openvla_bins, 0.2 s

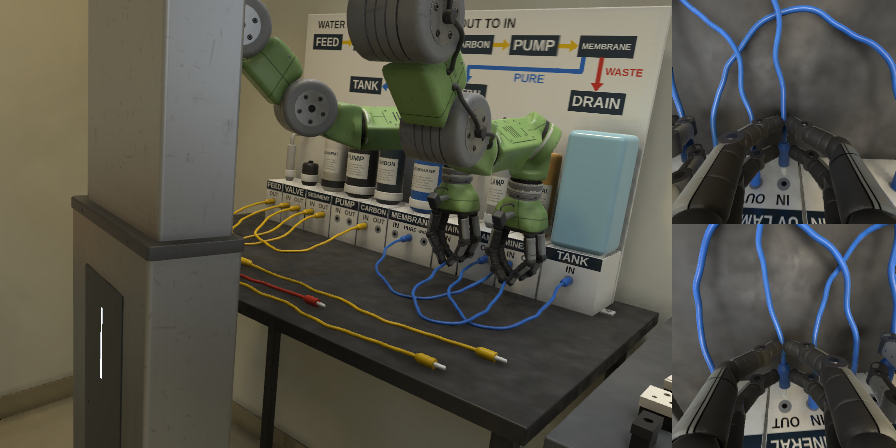R 325 93 1093, -6 95 30, -73 -25 64, 0, tips 19 -9 148, 18 7 148, -18 12 146, -18 -12 146. L 229 64 1170, -3 98 21, -73 -17 66, 0, tips 19 8 148, 18 -8 148, -18 -11 146, -18 13 146. Base. Camera 351, 9 -97 -21

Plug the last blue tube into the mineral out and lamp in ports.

130 128 130 128 128 128 0 127 137 118 128 118 111 128 117 113 128 139 113 131 129 131 128 127 128 0 128 119 117 128 139 111 128 139 113 128 117 113 128 128 128
